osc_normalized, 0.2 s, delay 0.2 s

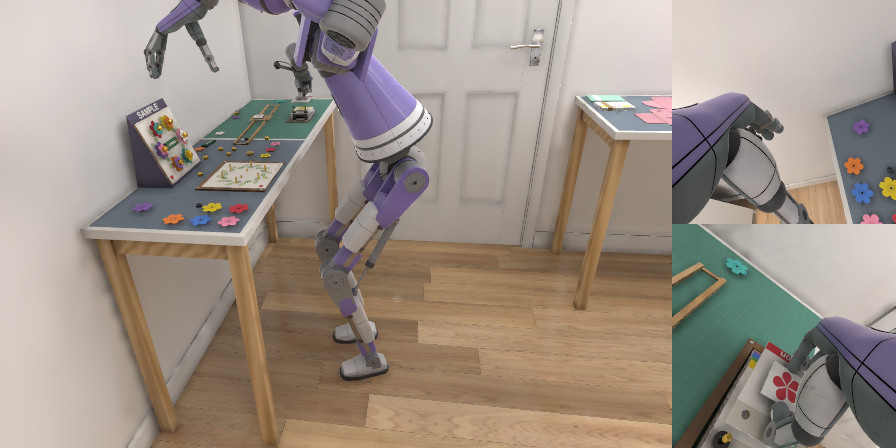R 110 -602 873, 0 1 -100, -30 -95 0, 22, tips 17 21 106, 17 72 107, 6 44 62, -10 43 56. L 399 325 1180, 0 0 -100, -100 0 0, 96, tips 15 12 123, 21 -106 124, 4 -106 125, -13 -107 122. Base. Camera 214 1372 1346, -9 -87 -48, -99 13 -5

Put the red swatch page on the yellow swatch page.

[0.013, 0.024, -0.017, -0.007, -0.007, 0.006, 0.86, 0.000, 0.000, 0.000, 0.000, 0.000, 0.000, 0.000, 0.000, 0.000, 0.000, 0.000, 0.000, 0.000, 0.000, 0.000, 0.000, 0.000, 0.000, -1.00, 0.000, 0.000, 0.000, 0.000, 0.000, 0.000, 0.000, 0.000, 0.000, 0.000, 0.000, 0.000, 0.000, 0.000, 0.000]
